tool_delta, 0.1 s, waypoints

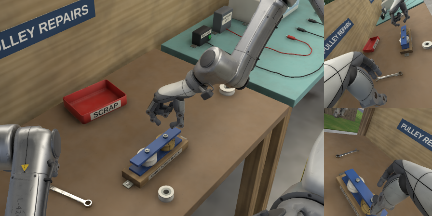R 15 741 872, -10 99 -12, -97 -7 25, 12, tips 16 30 122, 18 71 124, 7 47 80, -11 43 71. L -250 680 605, 0 100 0, -8 0 -100, 47, tips 13 -19 134, 26 -82 135, 6 -82 135, -11 -44 71. Base. Camera 861, 0 61 79, 100 -1 0

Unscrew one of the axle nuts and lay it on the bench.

R492500502501499506501t500500500i500500500m500500500r500500500 L500499500500500500499t500499499m500500500r499500500 B500500500
